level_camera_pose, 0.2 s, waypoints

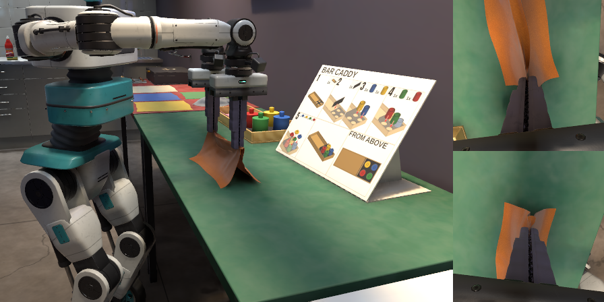R 30 261 937, 0 100 0, -94 0 -35, 2. L -38 265 1113, -1 100 1, -94 0 -35, 2. Base. Camera 361, 0 29 96, 100 -1 0
R507565484500600500406500465002 L491566528499600501406500465002 B500500500

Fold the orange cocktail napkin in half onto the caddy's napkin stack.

R507559484500600500406500465000 L491560528499600501406500465004
